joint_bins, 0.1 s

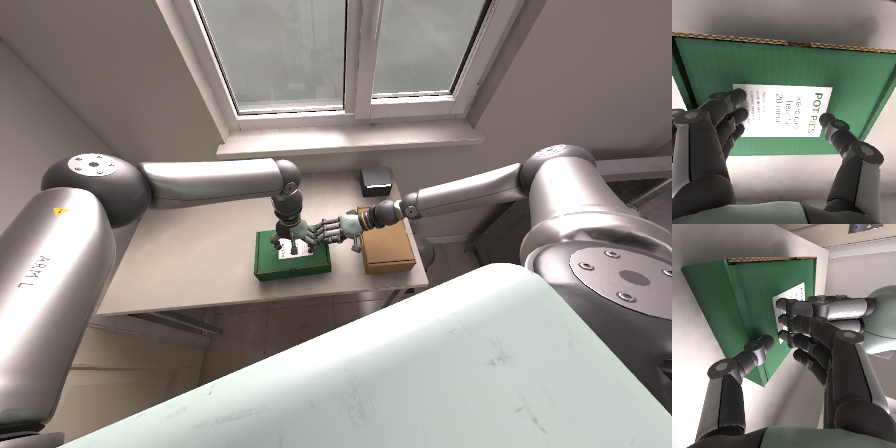R joints 66 58 -116 100 1 19 52, 486 -121 108, 23 84 -49, 12 47 87, 21, tips 0 -21 145, 23 18 146, 0 18 146, -23 18 146. L joints 88 -3 -118 78 -66 2 68, 500 -27 95, 1 7 -100, 24 97 7, 84, tips 0 52 145, 23 -50 147, 0 -50 146, -23 -56 146. Torso joints 897. Base. Head -21 56. Camera 120 -28 761, 51 -20 -84, -36 -93 0

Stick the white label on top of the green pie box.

128 128 128 128 128 128 128 63 128 128 128 128 128 128 128 128 128 128 128 128 128 128 127 130 128 125 129 173 128 128 128 128 128 128 128 128 128 128 129 128 128 128 128 128 128 128
